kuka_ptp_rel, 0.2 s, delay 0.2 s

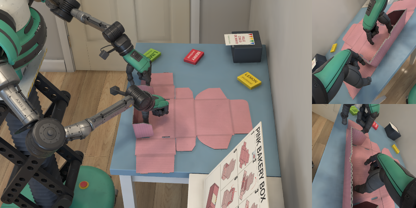R joints 44 35 -66 91 64 -49 -21, 452 -30 867, 0 0 -100, 41 91 0, 50, tips 15 4 125, 15 93 126, 6 44 73, -10 40 65, -21 40 59. L joints 10 40 -36 122 23 -69 27, 392 114 905, -3 0 -100, -93 38 3, 27, tips 15 -17 124, 15 -73 125, 6 -44 74, -10 -40 66, -21 -39 59. Torso joints 368. Base. Camera 623 -1271 2080, -9 73 -67, 100 8 -5

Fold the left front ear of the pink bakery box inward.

R: GRIP(54.2)
L: PTP_REL {A1 0.70, A2 -1.21, A3 -0.34, A4 -0.55, A5 -1.05, A6 -1.30, A7 0.98}
L: GRIP(28.9)
L: SET_thumb({thumb_x -0.4, thumb_y 9.3, thumb_z 2.2})
L: SET_index({index_x -1.5, index_y -13.4, index_z 2.0})
L: SET_middle({middle_x 0.0, middle_y 0.0, middle_z 1.4})
L: SET_ring({ring_x 0.0, ring_y 0.0, ring_z 1.5})
L: SET_little({little_x -0.5, little_y 0.0, little_z 1.7})
